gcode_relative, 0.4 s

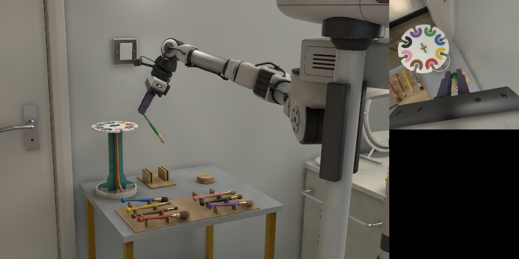R 950 -116 1061, 36 31 -88, 80 -59 12, 13. Camera -276 965 1377, 66 -72 -23, -74 -68 1

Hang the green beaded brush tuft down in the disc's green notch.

G91 G1 X61.3 Y52.7 Z3.2 A14.1 B-7.9 C-3.7 S0.0
